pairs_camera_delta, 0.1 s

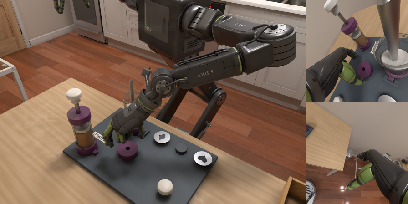R -318 -381 977, 1 79 61, -80 38 -47, 96, tips 15 -12 123, 21 106 124, 4 106 125, -13 107 122, -28 104 102. L -81 111 737, -2 79 61, 96 -16 23, 79, tips 15 0 124, 23 -93 126, 7 -94 125, -10 -40 66, -22 -39 59. Base. Camera 615, 0 -79 -61

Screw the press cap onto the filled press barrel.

R: position x=+0 y=+0 z=+0 | L: position x=+1 y=+15 z=+13 rotation rx=+0.1 ry=+0.1 rz=-0.1 grip=-1 thumb thumb_x=+0 thumb_y=+0 thumb_z=+0 index index_x=+0 index_y=+0 index_z=+0 middle middle_x=+0 middle_y=+0 middle_z=+1 ring ring_x=+0 ring_y=+0 ring_z=+0 little little_x=+0 little_y=+0 little_z=-1 | base forward=+0 left=+0 turn_left=+0.0
